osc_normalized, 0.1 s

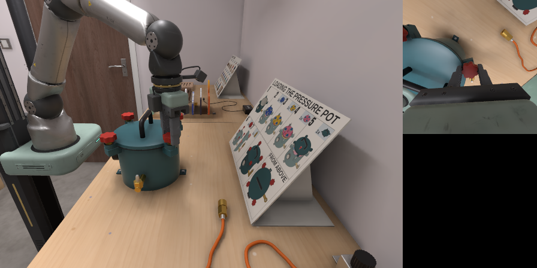R 538 -259 166, 0 0 -100, 58 -81 0, 36. Base. Camera 619 -741 396, 0 91 -42, 100 1 1

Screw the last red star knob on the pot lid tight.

[0.000, 0.000, 0.000, -0.002, 0.002, -0.266, 0.44, 0.000, 0.000, 0.000]
